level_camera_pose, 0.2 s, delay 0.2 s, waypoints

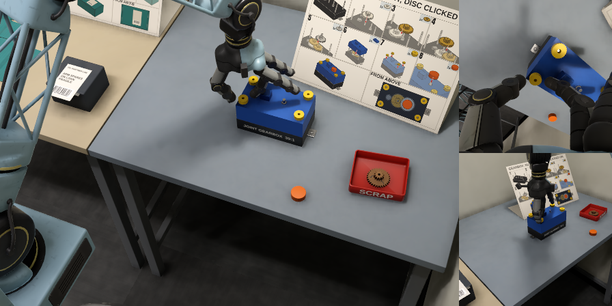R -42 1165 1041, 0 100 0, 99 0 16, 33, tips 0 -30 176, 30 125 157, 0 27 178, -30 125 157. Base. Camera 1291, -5 80 59, 100 6 0
R489791510500600500599500516033t500500500i500500500m500500500r500500500 B500500500

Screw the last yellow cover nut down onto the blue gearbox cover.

R489793510500600500558500581034i500501499
